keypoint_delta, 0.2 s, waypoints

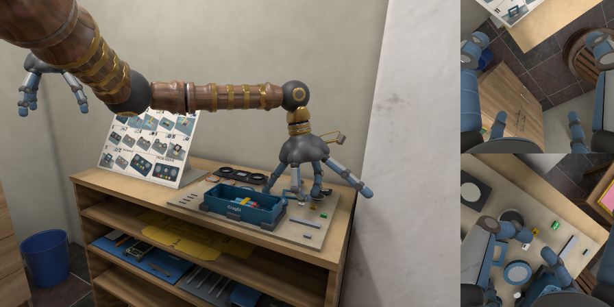R 227 329 660, 21 96 -17, -64 0 -77, 26, tips 0 -23 163, 146 0 157, 0 22 163, -148 2 156. L -568 112 874, 0 100 0, 95 0 -30, 195, tips 0 110 179, 110 0 179, 0 -110 179, -110 0 179. Camera 373, 0 29 96, 100 -1 0

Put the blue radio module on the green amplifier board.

R501497507505499496504500497i500500500m500500500r503497503 L501500500499500500499499500
